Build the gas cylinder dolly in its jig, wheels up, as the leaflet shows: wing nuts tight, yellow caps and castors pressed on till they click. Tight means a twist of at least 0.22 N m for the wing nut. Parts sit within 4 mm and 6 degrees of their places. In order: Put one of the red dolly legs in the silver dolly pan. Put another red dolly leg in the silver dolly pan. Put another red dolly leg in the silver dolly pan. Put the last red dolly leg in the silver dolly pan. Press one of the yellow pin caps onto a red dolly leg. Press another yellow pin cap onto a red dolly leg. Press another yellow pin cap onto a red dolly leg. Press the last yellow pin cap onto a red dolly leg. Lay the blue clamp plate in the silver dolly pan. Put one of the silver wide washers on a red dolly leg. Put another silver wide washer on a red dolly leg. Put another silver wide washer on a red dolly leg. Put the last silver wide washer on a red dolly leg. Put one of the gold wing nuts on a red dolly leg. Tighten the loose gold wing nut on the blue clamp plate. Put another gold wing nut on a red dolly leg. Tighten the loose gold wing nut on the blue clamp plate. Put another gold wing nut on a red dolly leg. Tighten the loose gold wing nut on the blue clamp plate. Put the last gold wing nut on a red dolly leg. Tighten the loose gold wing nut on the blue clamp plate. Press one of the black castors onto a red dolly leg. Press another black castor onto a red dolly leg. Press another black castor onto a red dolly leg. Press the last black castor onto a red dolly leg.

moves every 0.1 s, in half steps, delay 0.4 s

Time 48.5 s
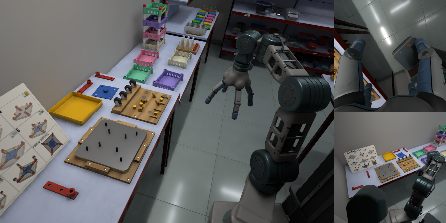C539 R581631438500600500500500400160t500407658i593500658m500593658r407500658e602575374

hold
R500494500e500496500
R500482500e500482500
R500466500e500466500
R500452500e493456495
R500442500e487450489
R498440499e489450489
R498446499e497454497
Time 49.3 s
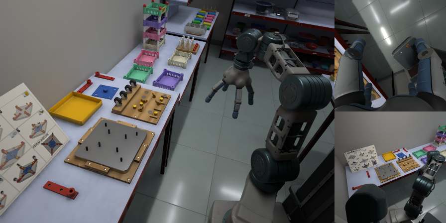C539 R581629438500600500501500400160t500407658i593500658m500593658r407500658e602573374

R500448500e499454502
R500450500e499454502
R500458500e507456509
R500472500e517466517
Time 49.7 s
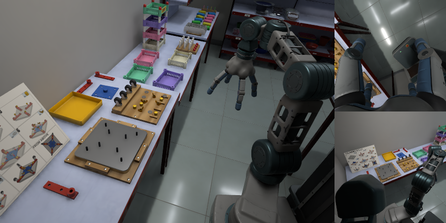C539 R581617438501600500500500400160t500407658i593500658m500593658r407500658e600563372

Re512484513
hold
hold
hold
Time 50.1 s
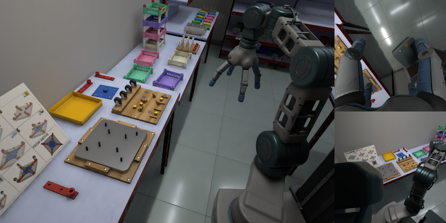C539 R580608438500600500501500400160t500407658i593500658m500593658r407500658e600553373

hold
B500500499
B500500495
B500500487
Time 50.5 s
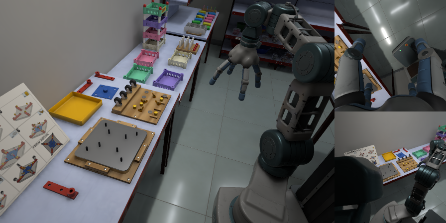C539 R581608438500600500501500400160t500407658i593500658m500593658r407500658e602551374

B500500478
B500500471
B500500464
R502500501 B500500458
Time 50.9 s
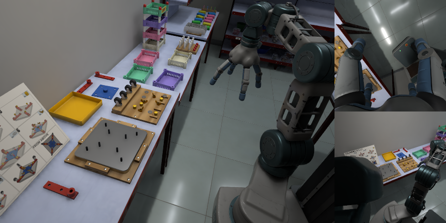C539 R581608439500600500500500400160t500407658i593500658m500593658r407500658e602551374

B500500451
B500500446
R501500498 B500500440
B500500435
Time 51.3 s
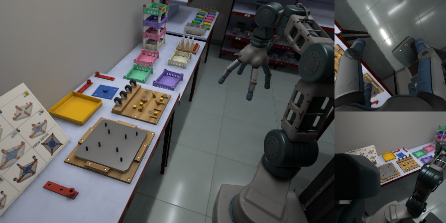C539 R592608440500600500490500400160t500407658i593500658m500593658r407500658e606551374

B500500430
B500500427
R500500500 B500500423
B500500420
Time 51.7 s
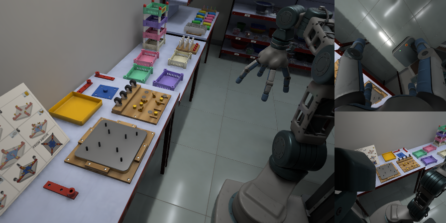C539 R611608439500600500474500404160t500407658i593500658m500593658r407500658e613551372

B500500418
B500500417
B500500416
B500500416
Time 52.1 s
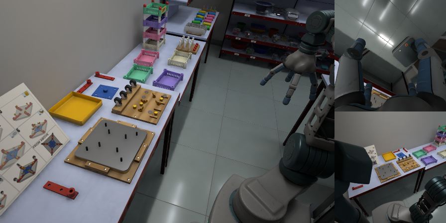C539 R636608433500600500453500412160t500407658i593500658m500593658r407500658e622551367

B500500417
B500500418
B500500420
B500500423
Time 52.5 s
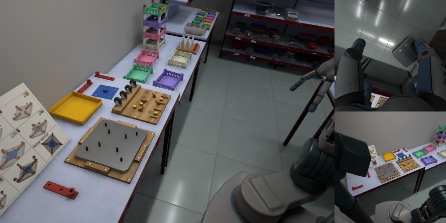C539 R661608420500600500432500427160t500407658i593500658m500593658r407500658e631551360

B500500426
B500500431
B500500436
B500500441
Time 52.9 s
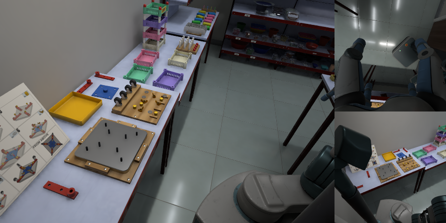C539 R681608401500600500416500445160t500407658i593500658m500593658r407500658e638551350

B500500446
B500500452
B500500459
B500500466
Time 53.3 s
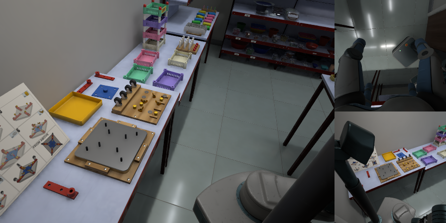C539 R694608383500600500407500464160t500407658i593500658m500593658r407500658e642551341

R499500502 B500500474
B500500481
B500500488
hold
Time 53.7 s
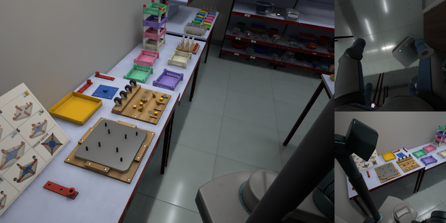C539 R701608369500600500403500477160t500407658i593500658m500593658r407500658e643551334

B507500498
B518500497
B532500494
B543500491
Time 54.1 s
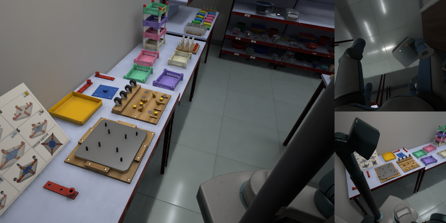C539 R703608363500600500402500482160t500407658i593500658m500593658r407500658e644551331

B552499489
B558499487
B562499488
B563499489
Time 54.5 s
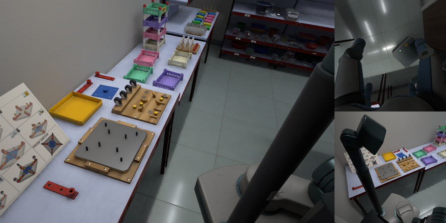C539 R702608372500600500401500483160t500407658i593500658m500593658r407500658e642551338

R499500502 B561499489
B556500489
B548500491
B538500492
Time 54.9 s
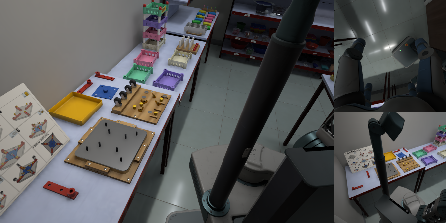C539 R699608393500600500401500487160t500407658i593500658m500593658r407500658e639551360

B527500493
B514500497
B504500501
B501500509
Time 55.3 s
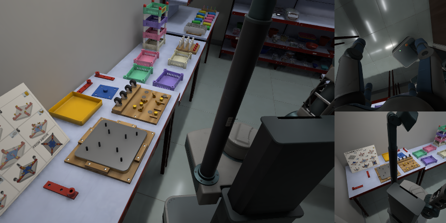C539 R697608413500600500401500490160t500407658i593500658m500593658r407500658e636551383

B504500518
B507500528
B509500536
R500498500 B511500544
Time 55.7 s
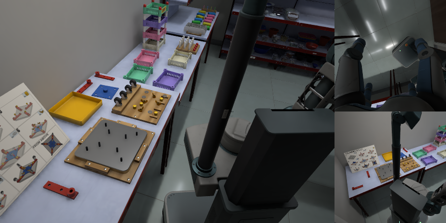C539 R697608417500600500400500491160t500407658i593500658m500593658r407500658e635551390

R499498502 B513501551
B514501557
B516501562
B518501567
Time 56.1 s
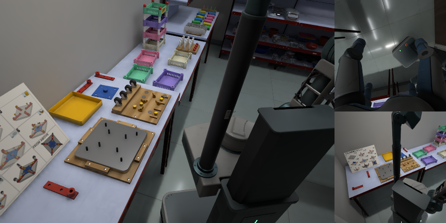C539 R693608430500600500402500482160t500407658i593500658m500593658r407500658e635551396

R499500502 B519501573
B519501577
B520502580
B521502582
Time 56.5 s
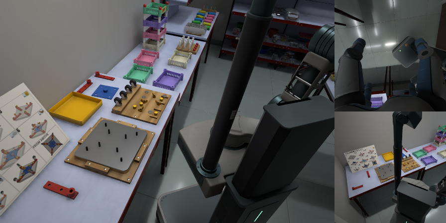C539 R684608455500600500406500465160t500407658i593500658m500593658r407500658e632551410

B521502582
B521502581
B521502580
B521502578
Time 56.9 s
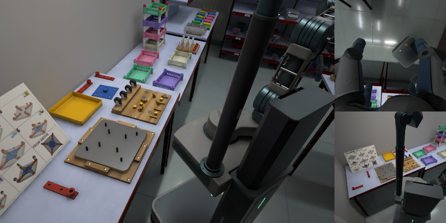C539 R664608484500600500417500444160t500407658i593500658m500593658r407500658e625551428

B520502576
B519502572
B517501567
B516501561
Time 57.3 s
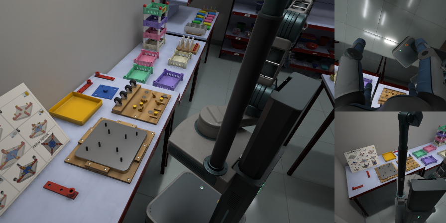C539 R637608509500600500434500425160t500407658i593500658m500593658r407500658e612551445

B514501557
B513501551
B511501543
B509501535
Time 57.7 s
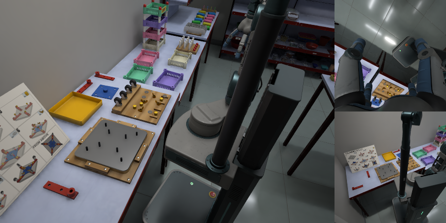C539 R609608525500600500451500413160t500407658i593500658m500593658r407500658e598551457

R503500499 B507501527
B505501518
B502501509
R503500499
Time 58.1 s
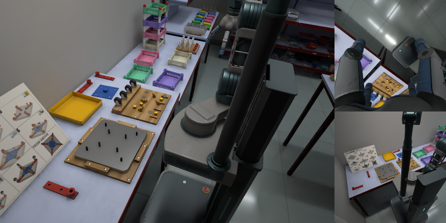C539 R588608532500600500465500406160t500407658i593500658m500593658r407500658e587551464

hold
hold
hold
B500500500
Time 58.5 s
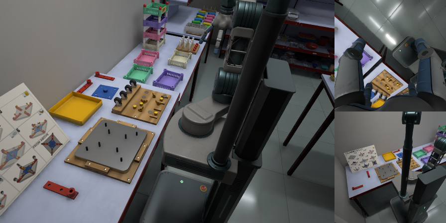C539 R582608533500600500469500405160t500407658i593500658m500593658r407500658e582551466

Re494500510
hold
Re486500518
Re483500521
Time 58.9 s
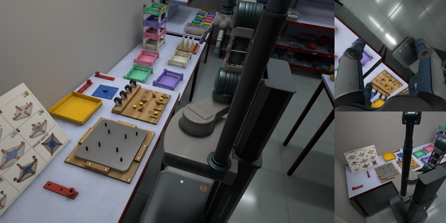C539 R582608533500600500469500405160t500407658i593500658m500593658r407500658e582551465

Re480500522
Re481500521
Re479500520
Re477500519
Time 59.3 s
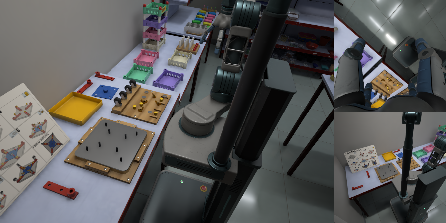C539 R582608533500600500469500405160t500407658i593500658m500593658r407500658e581551468

Re473500520
Re471500519
Re470500516
Re466500515
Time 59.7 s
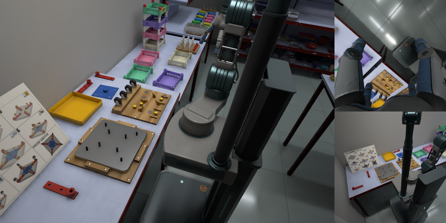C539 R582608533500600500469500405160t500407658i593500658m500593658r407500658e577551472

R500500500e465500512
Re464500510
Re465500508
Re466500506
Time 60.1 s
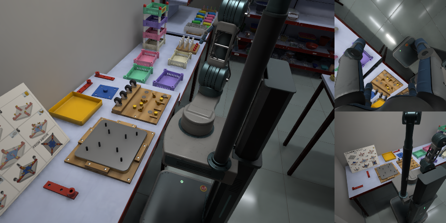C539 R582608533500600500469500405160t500407658i593500658m500593658r407500658e571551475

Re466500504
Re465500501
Re466500500
Re468500498
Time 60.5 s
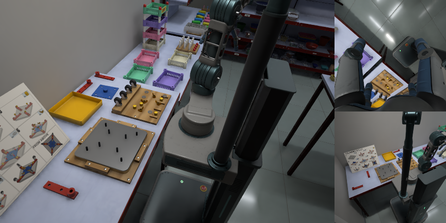C539 R582608533499600500469500405160t500407658i593500658m500593658r407500658e564551477

Re468500498
Re469500497
Re472500495
Re472500495
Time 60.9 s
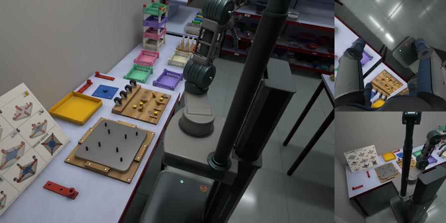C539 R582608533499600500469500405160t500407658i593500658m500593658r407500658e557551478

Re474500496
Re474500496
R495498496t500509500i491500500m500491500r509500500
R483502483501502498500t500512500i488500500m500488500r512500500
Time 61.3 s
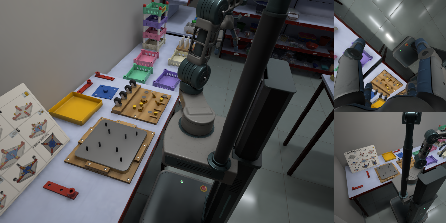C539 R582608533499600500469500405160t500407658i593500658m500593658r407500658e551551477

R471508469501504498500t500511500i489500500m500489500r511500500
R456514453501506498500t500511499i490500499m500490499r510500499e459518484
R451518440498508499500t500511500i489500500m500489500r511500500
R450520435498510499500t500511500i489500500m500489500r511500500
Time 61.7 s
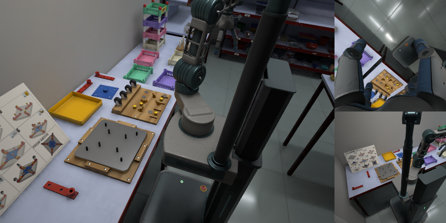C539 R581608532499600500469500405159t500412658i589500658m500589658r411500658e546551476

R442524430498510499500t500512500i489500500m500489500r511500500
R434526422500510500500t500511500i489500500m500489500r511500500
R433528418499510502500t500511500i489500500m500489500r511500500
R445522433497508501500t500512500i489500500m500489500r511500500e492518432
